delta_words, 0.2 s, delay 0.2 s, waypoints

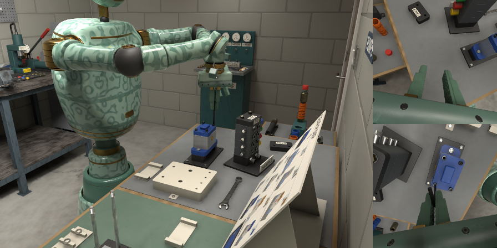R 97 315 1011, 1 100 0, -100 1 -7, 5. L 156 330 1227, 30 82 -49, -85 0 -52, 30. Base. Camera 506, 0 35 93, 100 0 0

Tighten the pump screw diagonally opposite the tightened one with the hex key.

R left 2 down 1 away 1 tipaway 1 cw 55 close 5 L right 1 down 1 B500500500
